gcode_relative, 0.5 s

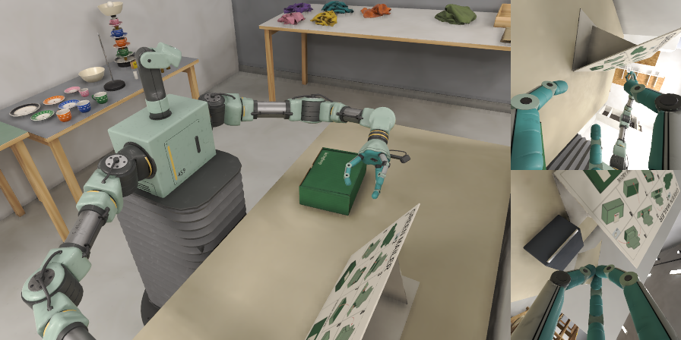R 657 -481 173, 77 54 -35, 28 20 94, 0, tips 0 -9 147, 6 4 147, -7 4 147. L 630 178 164, 14 -88 -44, 65 -25 71, 93, tips 0 55 146, 47 -27 146, -47 -27 146. Base. Camera 873 -719 878, -47 67 -58, 84 53 -8

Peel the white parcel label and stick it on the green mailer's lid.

T1 G91 G1 X-20.8 Y36.5 Z71.2 A-0.2 B1.0 C5.3 S0.0
T2 G91 G1 X-7.1 Y2.3 Z-0.6 A8.4 B7.7 C17.8 S78.2
T2 M100 (thumb) 0.0 -5.6 0.0
T2 M100 (index) -6.0 3.0 0.0
T2 M100 (middle) 5.5 4.1 0.0
